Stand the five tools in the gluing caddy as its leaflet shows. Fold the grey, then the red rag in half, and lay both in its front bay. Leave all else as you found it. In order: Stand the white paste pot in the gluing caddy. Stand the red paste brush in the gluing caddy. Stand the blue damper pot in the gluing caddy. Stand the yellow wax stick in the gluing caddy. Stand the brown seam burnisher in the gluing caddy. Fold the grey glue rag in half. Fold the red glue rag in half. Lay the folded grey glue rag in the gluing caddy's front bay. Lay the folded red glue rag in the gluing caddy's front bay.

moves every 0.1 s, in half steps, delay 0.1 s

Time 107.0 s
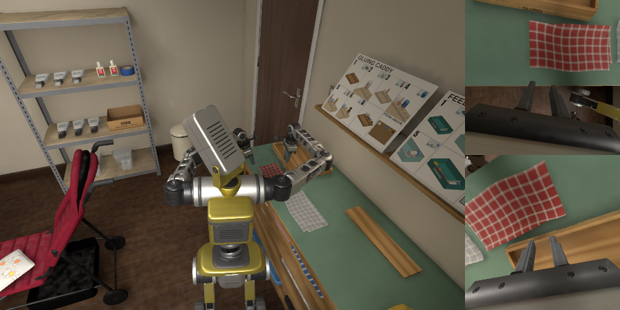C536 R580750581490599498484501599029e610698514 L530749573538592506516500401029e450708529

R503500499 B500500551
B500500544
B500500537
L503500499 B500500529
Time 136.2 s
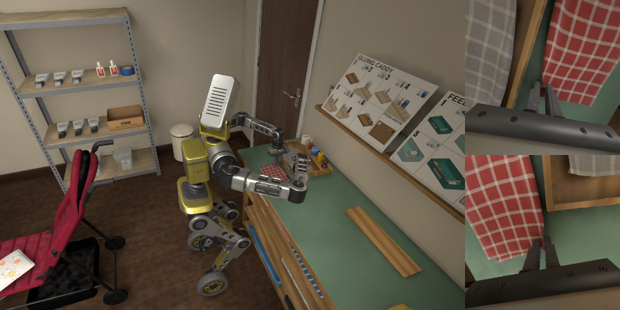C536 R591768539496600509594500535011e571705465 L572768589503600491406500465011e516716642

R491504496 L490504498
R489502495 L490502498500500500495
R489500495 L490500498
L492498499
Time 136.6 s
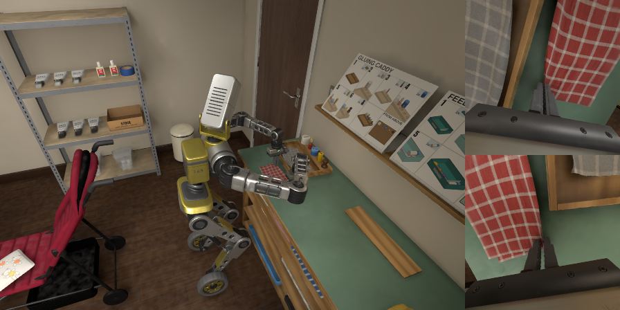C536 R589768539497599510594500535008e571705464 L570768588504599491406501465002e515716643

R495498496 L494498499
hold
hold
R500502500
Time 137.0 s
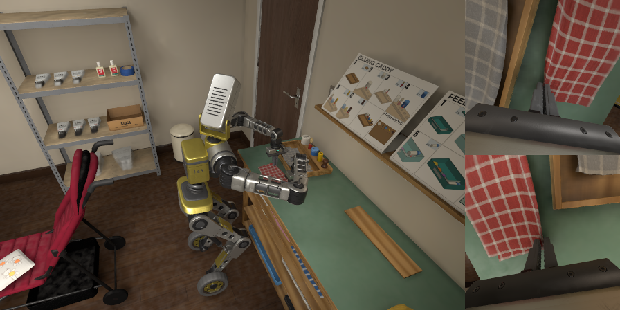C536 R588768538497600509594500535007e571705464 L569768588504599491406501465002e515716643

hold
R498496499 L500494500
R493472497502500496500 L493470497501500498500
R487442495503500493500e496466479 L485442494502500494500
R481418494504500491495 L480418491504500491500
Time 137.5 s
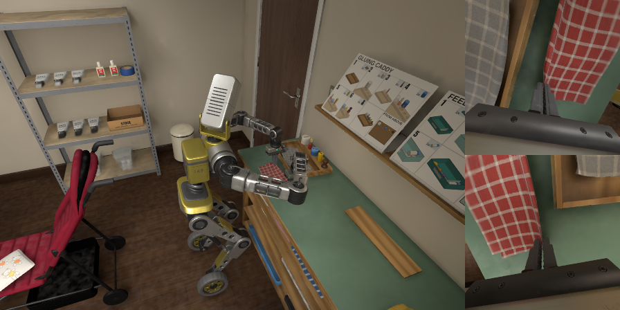C536 R588765538497599510594499535006e571704463 L569765588505599491406501465002e515715643

R477406492503500488500 L480404491505500489500
R481400494505500489500 L481400494505500489500e501450507
R487400499507500490500 L487402499505500489500e502446505
R509408515509502489500 L511408515505502487500
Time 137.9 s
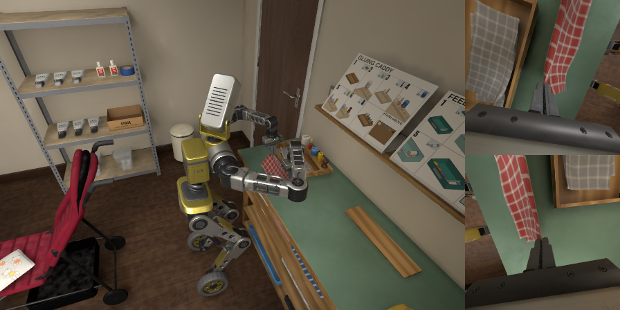C536 R583746536506599513593490535003e569695458 L564746586513599494407510465002e514706646

R532420533511502489500e502464516 L537420535505504487500
R553442549512502492500 L561442550503504488500
R567462557514502493500 L575464558503504488500
R574478560516502494500 L584480564505504489500
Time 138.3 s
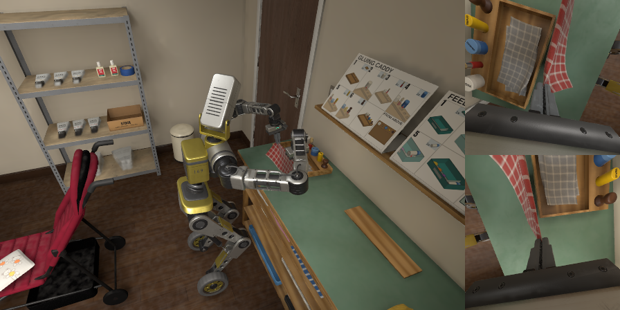C536 R589728542513597520593481533003e570687461 L571728593521598497407519467002e514697646

R576486561517502492500 L586486565505504489500
R576492563515502491500 L584494564505506489500
R576498563515502491500e509506551 L586498565504506486500
R576502561515502491500e507506555 L586502565504504486500
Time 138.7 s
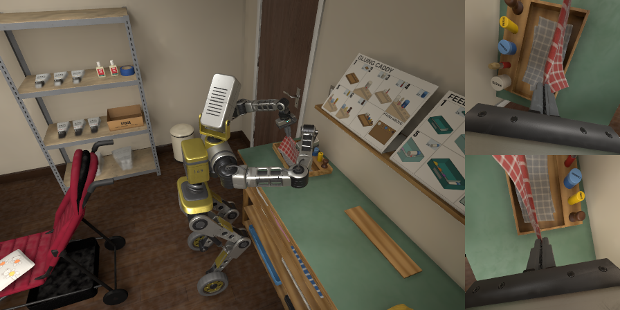C536 R605725555518594530592473529003e572688472 L589725606528596498408526471002e516696644

R578504562515502491500e505510561 L586504565505504489500
R578506562515502491500e501510564 L586506565505506489500
R574506560515502491500 L584506564504506486500
R568506555513500490500 L575508558504504486500
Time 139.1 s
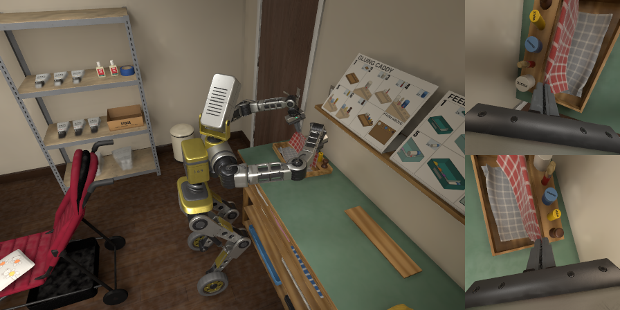C536 R624725570524588541590465524003e573690485 L609726622536593499409535476002e521696639

R557506546510500491500 L564506549504502491500
R535506526507500494500 L538504527
L514502508502500496500
R503500499
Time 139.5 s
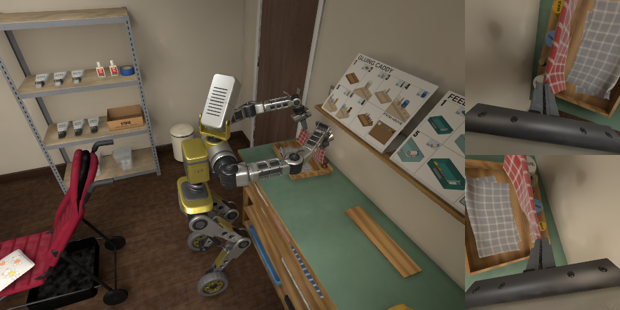C536 R633726578527584547589459522003e572692498 L620727630541591499411540478002e528694631

hold
hold
hold
L499500502
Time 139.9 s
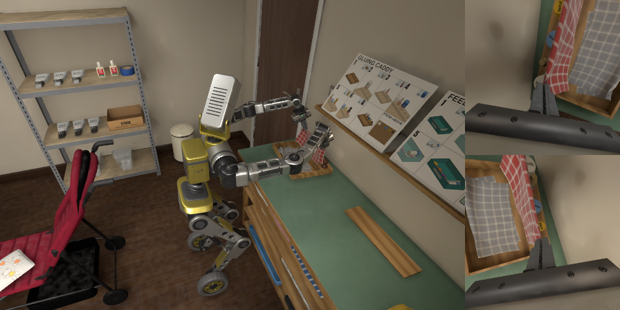C536 R633726578527584547589459522003e572692498 L620727630542591500411541478002e527695632

hold
hold
hold
hold
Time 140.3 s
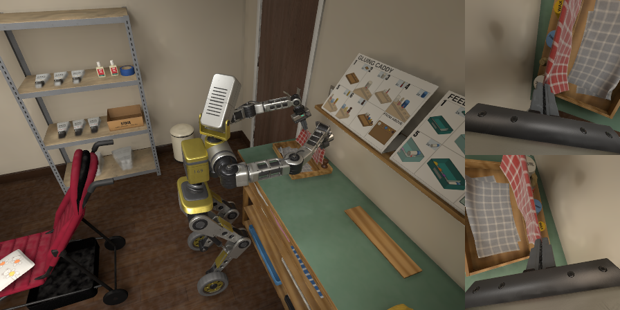C536 R633726578527584547589459522003e572692498 L620727630542591500411541478002e527695632

hold
hold
hold
hold
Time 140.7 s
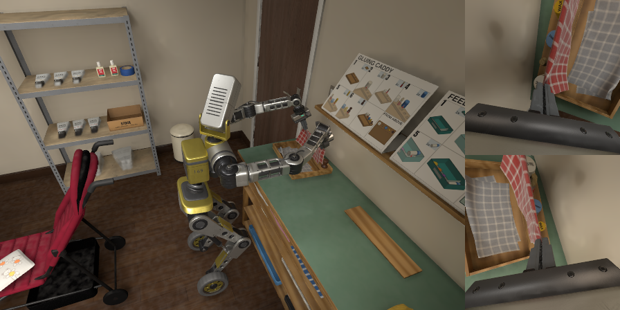C536 R633726578527584547589459522003e572692498 L620727630542591500411541478002e527695632

hold
hold
hold
hold
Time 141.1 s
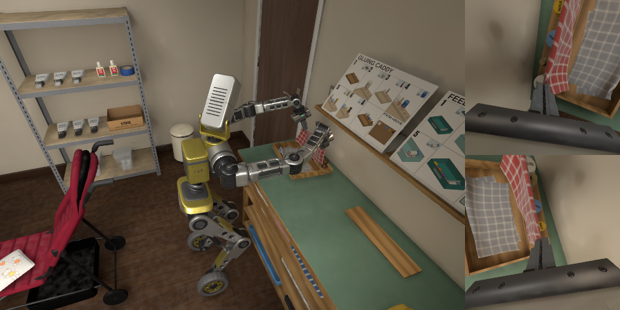C536 R633726578527584547589459522003e572692498 L620727630542591500411541478002e527695632

hold
hold
hold
hold
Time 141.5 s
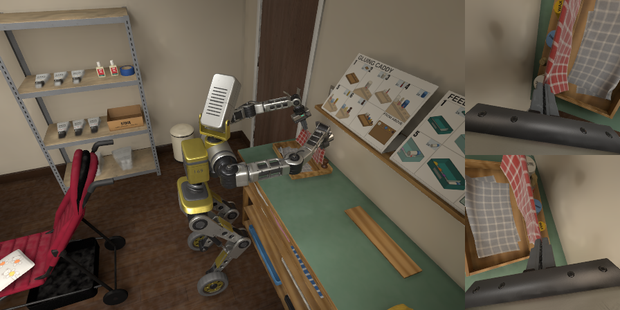C536 R633726578527584547589459522003e572692498 L620727630542591500411541478002e527695632

R484524496 L484524497
R465546491 L465548491
R448552489 L446554488e448534561
R437546484 L435546483
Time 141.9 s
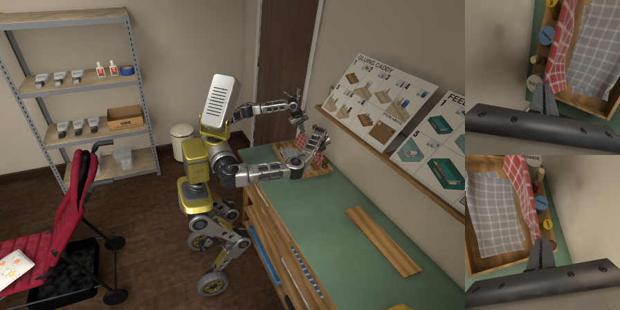C536 R630731577528584546588459522003e573695493 L617732630542591500411541478002e524699636

R434546483 L432544482
R437548484 L437548484
R441548486e498514458 L441550486
R443548485 L443550485
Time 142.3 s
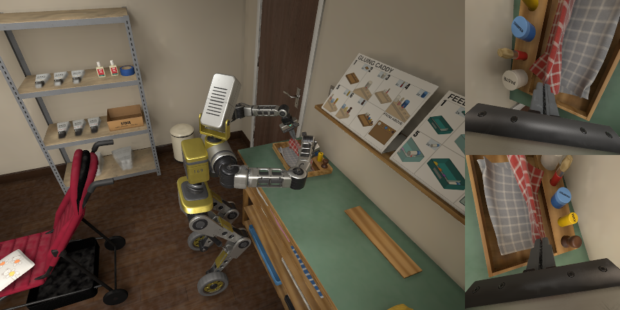C536 R614743574528584547588459522003e574700482 L602743626542591500412541478002e512705648

R445550485 L443550485
R445550487 L445548487e458512523
R447546486 L447548486
R455540488 L455542489
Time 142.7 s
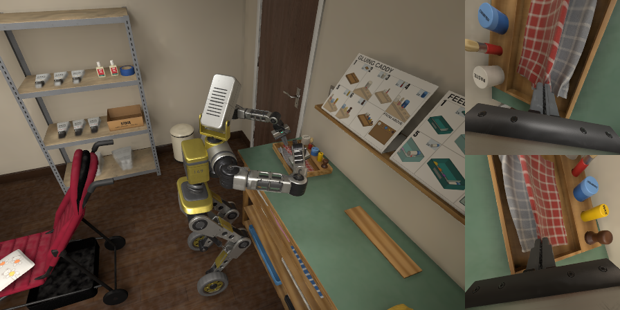C536 R602753571528584547588459522003e573703475 L589754623542591500412541478002e502710653

R475526494 L473526493
hold
R498500499
L500500500
